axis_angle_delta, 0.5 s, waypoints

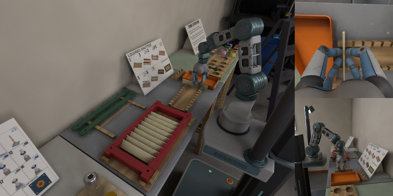R 352 -330 51, 0 0 -100, 70 71 0, 24, tips 0 -22 157, 21 0 157, 0 21 157, -21 0 157. Base. Camera 84 774 696, 43 -68 -59, -84 -54 1

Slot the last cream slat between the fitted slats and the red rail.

position: 0.0 0.0 -0.4; rotation: -0.54 -0.21 0.82 0.4; gripper: 2.3; thumb: 0.0 0.2 0.0; index: -0.2 0.0 0.0; middle: 0.0 -0.2 0.0; ring: 0.2 0.0 0.0
base: 0.0 0.0 0.0
